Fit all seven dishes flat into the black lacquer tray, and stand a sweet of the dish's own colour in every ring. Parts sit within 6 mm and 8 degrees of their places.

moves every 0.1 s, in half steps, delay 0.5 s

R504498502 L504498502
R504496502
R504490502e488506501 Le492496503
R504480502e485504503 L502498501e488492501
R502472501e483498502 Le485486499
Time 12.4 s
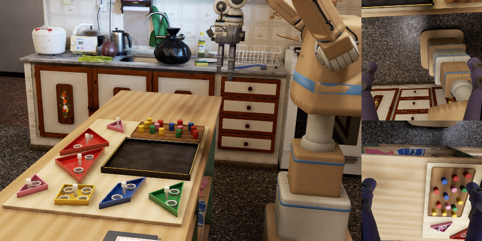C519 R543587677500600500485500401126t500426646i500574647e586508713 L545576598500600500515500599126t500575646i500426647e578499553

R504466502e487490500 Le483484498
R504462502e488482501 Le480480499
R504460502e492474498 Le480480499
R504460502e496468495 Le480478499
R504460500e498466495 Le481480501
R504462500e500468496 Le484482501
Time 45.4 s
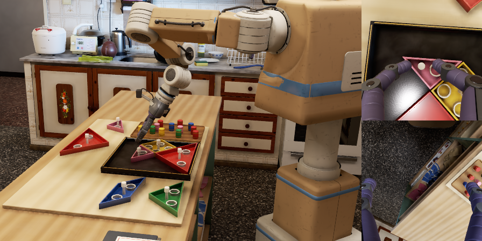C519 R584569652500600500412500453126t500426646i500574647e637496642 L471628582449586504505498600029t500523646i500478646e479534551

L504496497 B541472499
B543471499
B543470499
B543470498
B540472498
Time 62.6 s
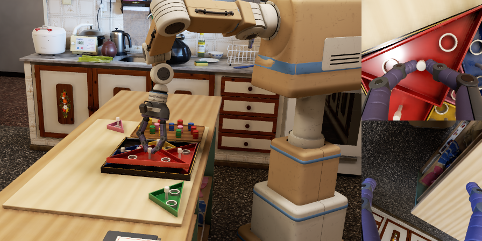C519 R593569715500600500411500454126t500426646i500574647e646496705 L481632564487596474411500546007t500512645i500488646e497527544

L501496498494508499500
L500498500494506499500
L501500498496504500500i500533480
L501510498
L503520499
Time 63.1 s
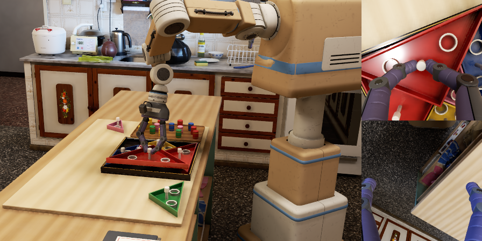C519 R593569715500600500411500454126t500426646i500574647e646496705 L481632564487596474411500546007t500512645i500488646e496527544

L503522499
L503520499
L503512499
L503504499
hold
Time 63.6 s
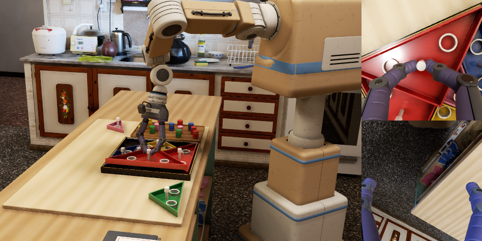C519 R593569715500600500411500454126t500426646i500574647e646496705 L480633564486595471413503549007t500512645i500488646e494529547

L504498500
hold
hold
Lt500483492i500526486
Lt500494498i500509497
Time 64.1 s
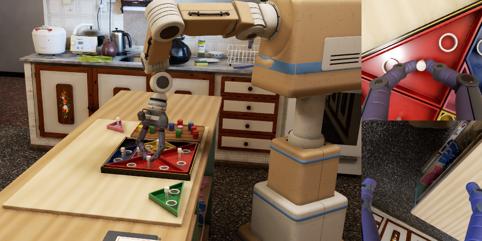C519 R593569715500600500411500454126t500426646i500574647e646496705 L480638564486595471413503549007t500512645i500488646e493531549

Lt500501500i500499500
L500494500t500503500i500497500
L501490498t500505500i500496500
L503484499t500510500i500491500
L504476500t500508500
L504470497
L506470489501498498500i500498499
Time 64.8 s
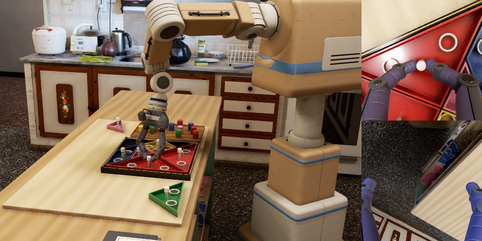C519 R593569715500600500411500454126t500426646i500574647e646496705 L481638564486595471413503549011t500513646i500486647e493531549

L510474476503494499500
L518484444505484498500
L527492413508474497500e556460444
L537496382511464497500e575454433
L544496367514458498500e589456433
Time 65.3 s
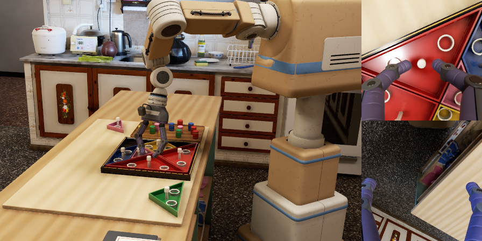C519 R593569715500600500411500454126t500426646i500574647e646496705 L481634564486595471413502549029t500523646i500477647e494529547

L545496361514456498500e589462442
L541496368513460500500e580478454
L536498388511466501500e563492465
L530504412509474500500
L518510448504484500500
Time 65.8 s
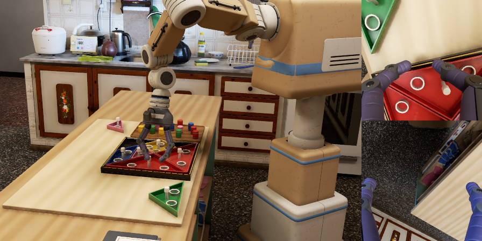C519 R593569715500600500411500454126t500426646i500574647e646496705 L487631544494597475405502530029t500523646i500477646e505521536

L509512478502494501500
L504508493
hold
hold
hold
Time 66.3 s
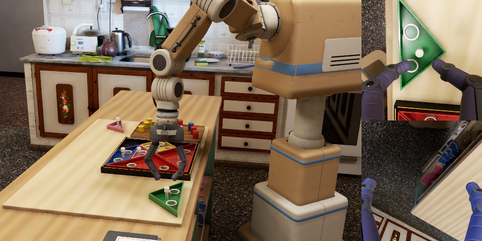C519 R593569715500600500411500454126t500426646i500574647e645496705 L496632516501599484400501501029t500523646i500477646e524515525

L504506500t500496500i500504500
L504516502
L502522501500498500500t500496501i500504501
L503520499t500496500i500504500
L503514499t500495500i500504500
L503506499t500495500i500505500
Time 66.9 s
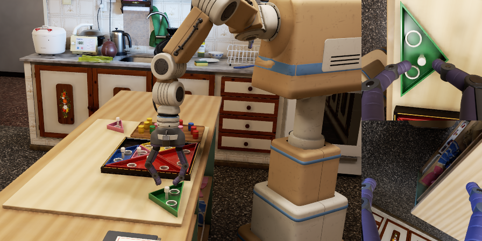C519 R593569715500600500411500454126t500426646i500574647e645496705 L496634514500599485400500499029t500523646i500477646e525517524

Lt500495500i500504500
Lt500495500i500504500
L503498499t500500499i500505500
Lt500492496i500512495
L503496499t500484492i500524488
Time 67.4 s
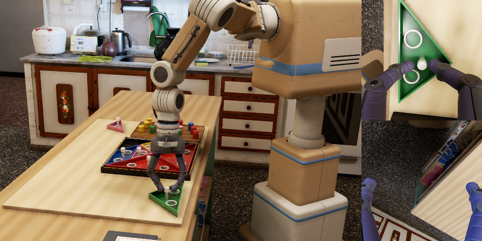C519 R593569715500600500411500454126t500426646i500574647e645496705 L496639515501599485400501498017t500517646i500483646e523521524

L502492501t500476488i500532481
L503480499
L503466499
R504498500 L504446500i500532481
L502434505500502500500
L496440521500506500500e512464506
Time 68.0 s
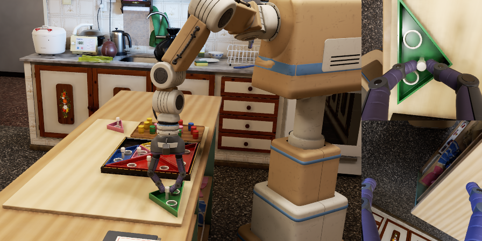C519 R593569715500600500411500454126t500426646i500574647e645496705 L496640515501599485400500498008t500512645i500488646e523521524

L489458544500510500500e497476510
L477478574500518500500e473488517
L467492602500526500500e448502527
L460498624500532500500e436514532
L460498628500532500500e429522537
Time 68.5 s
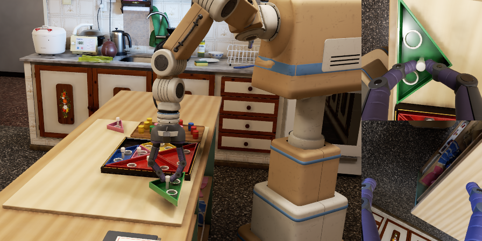C519 R593569715500600500411500454126t500426646i500574647e646496705 L496630515500599484400500499007t500511645i500487646e525513525

L459496634500532500500e422532545
L461496631500532500500
L459498634502534501500
L458498634502534501500
L460498630500532500500
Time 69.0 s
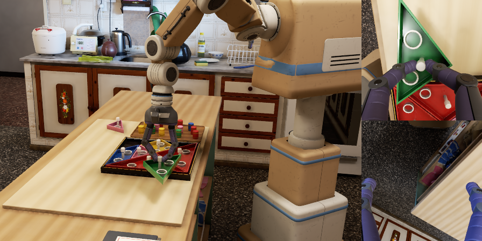C519 R593569715500600500411500454126t500426646i500574647e645496705 L489625535498599484401500517007t500511645i500487646e518511530

L461496631500532500500
L460496633502534501500
L462496625502532501500
L473498594500524500500
L484498557499514502500e480532551
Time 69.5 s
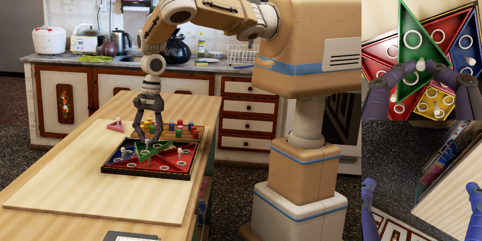C519 R593569715500600500411500454126t500426646i500574647e646496705 L477625570493599486411500545007t500511645i500487646e499521543

Re495500497 L489496539501510503500e486504540
L489494535501510503500e487498538
L489498535501510503500e488498536
L491512529500508500500
L496524521500504500500
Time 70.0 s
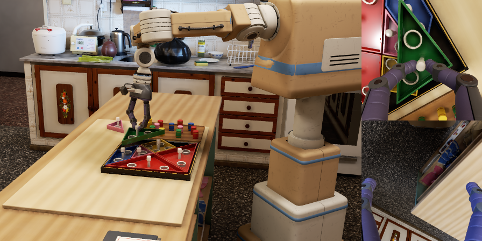C519 R593569715500600500411500454126t500426646i500574647e646496705 L467625601491599488426501567007t500511645i500487646e486538562

L500528509
L502522501
L504510497
hold
hold
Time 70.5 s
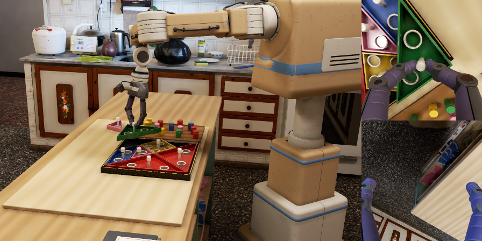C519 R593569715500600500411500454126t500426646i500574647e646496705 L464627610489599489432500573007t500511645i500488646e484539571

hold
hold
hold
hold
L505494498
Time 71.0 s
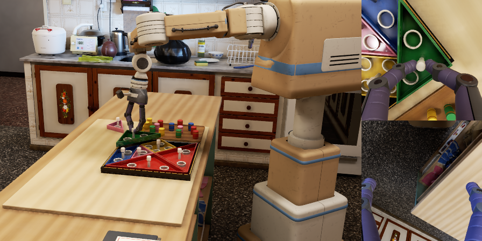C519 R593569715500600500411500454126t500426646i500574647e646496705 L464632611489599489432500573007t500511645i500487646e483541573

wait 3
L502496501498498499500
L504496502496498495500
L504496502496498495500
L502500501496498498500
L503510499
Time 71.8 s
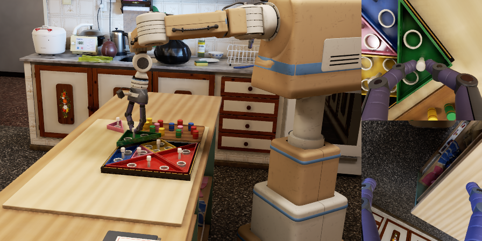C519 R593569715500600500411500454126t500426646i500574647e646496705 L464632611489599489432500573007t500511645i500487646e483541573

L503522499
L503524499
L503520499
L504512500
L504504500
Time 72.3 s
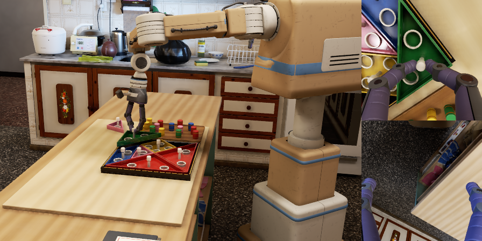C519 R593569715500600500411500454126t500426646i500574647e646496705 L464633612491599486431504572007t500511645i500487646e483541576

hold
hold
Lt500484492i500526486
Lt500494498i500509497
Lt500501500i500499500
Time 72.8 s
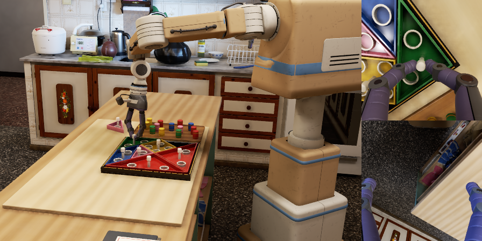C519 R593569715500600500411500454126t500426646i500574647e646496705 L464638612491599486431504572007t500511645i500487646e483543577

L503494499t500503500i500497500
L503490499t500505500i500496500
L503484499t500511500i500491500
L503478499t500509500i500492500
L503472499i500495500
L501470503500502500500
L498472512499508502500
L489482539497520505500e494492542
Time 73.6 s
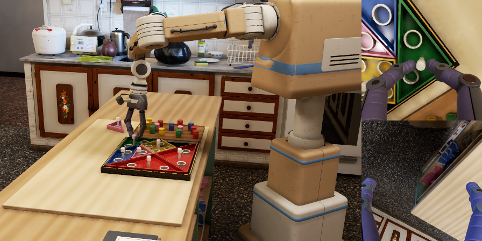C519 R593569715500600500411500454126t500426646i500574647e646496705 L464638612491599486431504572016t500516646i500483647e483543577

L478490568495534509500e492492577
L465496597494548512500e496484599
L461496610494556515500e503488607
L456494619497560519500e510494602
L456496619499562520500e516502591
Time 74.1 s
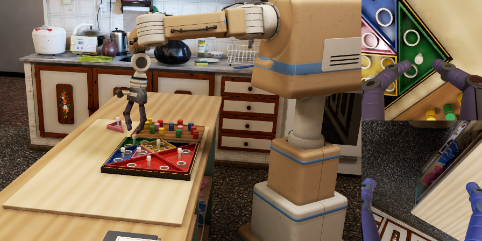C519 R593569715500600500411500454126t500426646i500574647e646496705 L463632614490599486433504574030t500523646i500477647e483542577

L457496617501562521500e518512582
L460496612501560519500
L466502591503550515500
L475506566503536511500
L488510536503522506500
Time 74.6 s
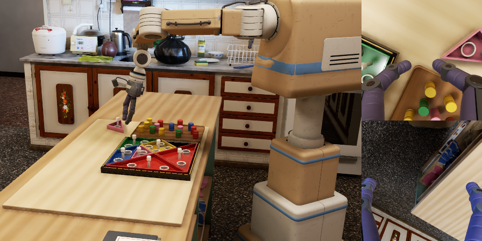C519 R593569715500600500411500454126t500426646i500574647e646496705 L452631640473596490472502596030t500523646i500477647e482539599

L497512514
L504508502
hold
hold
hold
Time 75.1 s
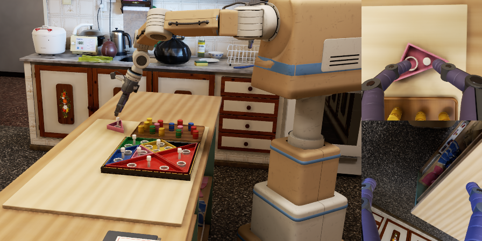C519 R593569715500600500411500454126t500426646i500574647e646496705 L443632664461592505514501599030t500523646i500477647e487541615

L504508497t500496501i500505500
L504518497
L504522497t500496500i500505500
L505520498t500494500i500505500
L505514498t500494500i500505500
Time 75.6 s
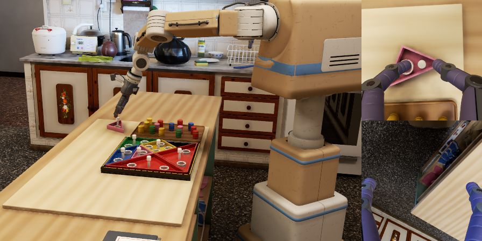C519 R593569715500600500411500454126t500426646i500574647e646496705 L442634665460591507516500599030t500523646i500477647e487542616

L504506497t500495500i500505500
Lt500494500i500505500
Lt500499500i500505500
Lt500492497i500512495
Lt500483491i500524487
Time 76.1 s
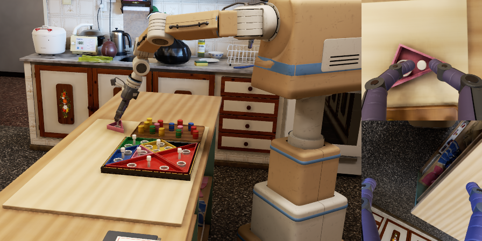C519 R593569715500600500411500454126t500426646i500574647e646496705 L443639665460592507516500599017t500517646i500483647e488545617

Lt500476487i500533480
L504490500
L505476498t500477488
L504460497
L505442496
L507432495499498502500
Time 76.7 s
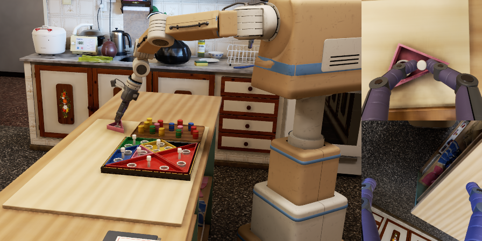C519 R593569715500600500411500454126t500426646i500574647e646496705 L442640665460592507516500599008t500513646i500488646e488546617

L522442480499488502500
L542460463500476500500
L567480440500460500500
L589492420500446500500e495484488
L602496409498440499500e499474502
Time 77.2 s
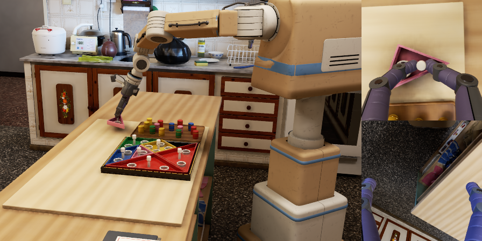C519 R593569715500600500411500454126t500426646i500574647e646496705 L443634665460591507516499599007t500512646i500488646e487542615

Re496500500 L608496401498434499500e503464511
Re495502497 L608498401498434499500e508462520
L607500398499432497500e510464521
L607498398497432496500e509466518
L605498397497432496500e506484510
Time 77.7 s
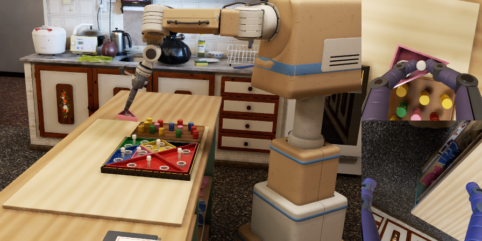C519 R593569715500600500411500454126t500426646i500574647e646496705 L455625654459591497491499600007t500512646i500488646e484537609

L595498408496440498500e500502500
L583502419496448498500e497512494
L560512445496462498500e497514501
L534524470498478499500
L515530488
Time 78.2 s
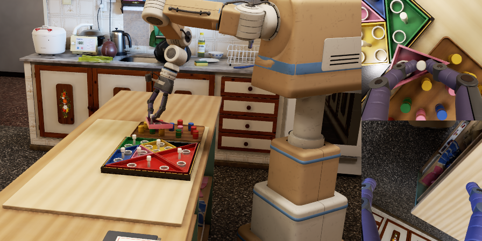C519 R593569715500600500411500454126t500426646i500574647e646495705 L482625628467592477439498579007t500512646i500488646e485527611

L508528493
L505516498
hold
L503496499
hold
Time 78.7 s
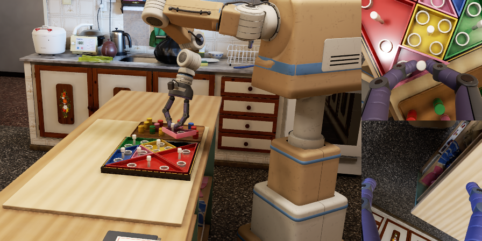C519 R593569715500600500411500454126t500426646i500574647e646496705 L499628612479591465414499550007t500512646i500488646e485530610

hold
L503496499499502497500
L500496500498504495500
L500498500500504496500
L502502501499504497500
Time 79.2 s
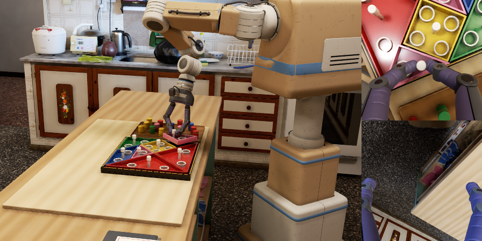C519 R593569715500600500411500454126t500426646i500574647e646496705 L499633611479591465413499549007t500512646i500488646e485533612

L503510499
L503518499500500500500
L504522497
L504518497
L503512499
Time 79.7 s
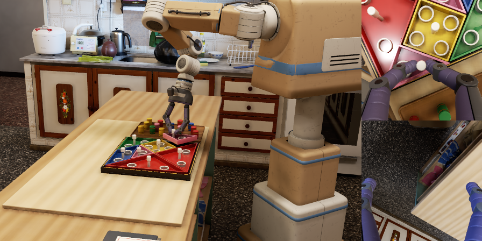C519 R593569715500600500411500454126t500426646i500574647e646496705 L499633611481592465414502551007t500512646i500488646e485532610

hold
L503500499
hold
hold
hold
